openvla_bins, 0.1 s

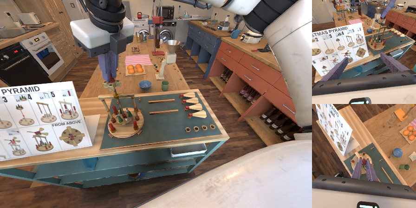R -160 -98 358, -34 45 83, 57 -60 56, 16. L -406 148 184, 25 -18 95, 97 7 -24, 128. Base. Head -21 47. Camera 497, 0 -69 -73

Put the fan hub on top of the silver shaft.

128 130 131 128 128 128 0 128 128 128 128 128 128 255 128 128 128 128 128
